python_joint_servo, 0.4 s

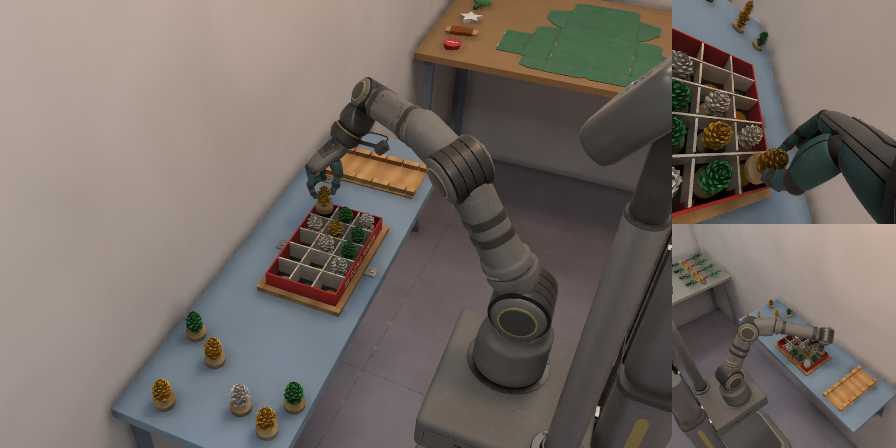R joints -2 27 -45 84 57 79 -97, 497 -140 87, 0 0 -100, 70 71 0, 14, tips 14 21 104, 12 56 105, 6 38 52. Torso joints 421. Base. Camera 13 876 966, 31 -69 -65, -91 -41 0
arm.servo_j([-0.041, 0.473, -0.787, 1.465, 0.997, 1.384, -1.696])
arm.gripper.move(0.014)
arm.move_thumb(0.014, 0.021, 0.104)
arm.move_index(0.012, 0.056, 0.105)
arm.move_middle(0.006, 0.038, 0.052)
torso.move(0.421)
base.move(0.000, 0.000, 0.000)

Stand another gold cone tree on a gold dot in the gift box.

arm.servo_j([-0.031, 0.502, -0.758, 1.539, 1.029, 1.314, -1.770])
arm.gripper.move(0.000)
arm.move_thumb(0.014, 0.031, 0.102)
arm.move_index(0.014, 0.045, 0.102)
